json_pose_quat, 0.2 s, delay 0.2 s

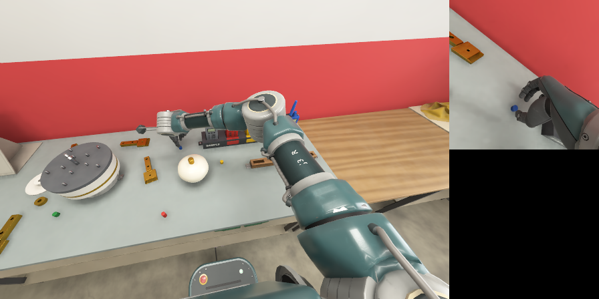R 648 127 849, 0 0 -100, 100 -1 0, 27, tips 15 26 124, 24 68 125, 6 68 125, -10 41 66, -22 39 60. Base. Head -9 50. Camera 131 -13 1377, 63 -10 -77, -16 -99 0
{"arm": {"position": [0.648, 0.127, 0.849], "rotation": [0.001, -0.709, -0.705, 0.002], "gripper": 0.027, "thumb": [0.015, 0.026, 0.124], "index": [0.024, 0.068, 0.125], "middle": [0.006, 0.068, 0.125], "ring": [-0.010, 0.041, 0.066], "little": [-0.022, 0.039, 0.060]}, "base": [0.000, 0.000, 0.000], "head": [-0.161, 0.874]}

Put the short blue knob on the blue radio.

{"arm": {"position": [0.648, 0.127, 0.840], "rotation": [0.000, -0.709, -0.705, 0.001], "thumb": [0.015, 0.026, 0.125], "little": [-0.021, 0.039, 0.060]}}
